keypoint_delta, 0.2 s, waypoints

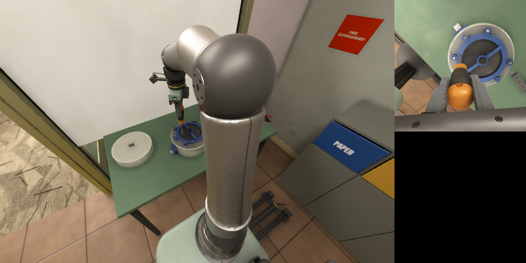R -78 404 503, 0 100 1, 8 -1 100, 31. Base. Camera 723, 0 73 68, 100 0 0

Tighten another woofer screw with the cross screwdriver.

R510504483521500513479500487 B500500500
